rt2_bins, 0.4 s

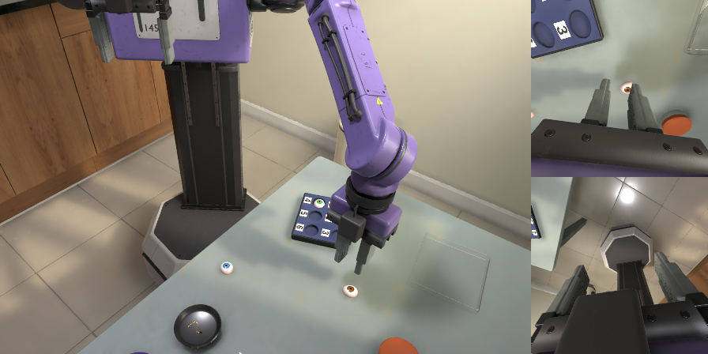R 424 5 1068, 0 0 -100, 0 -100 0, 94. L 631 373 815, 5 -4 -100, 61 79 0, 27. Camera 1060 244 1331, -77 -3 -63, -4 100 1

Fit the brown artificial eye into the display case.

0 128 128 128 128 128 128 0 139 129 129 131 131 72 162
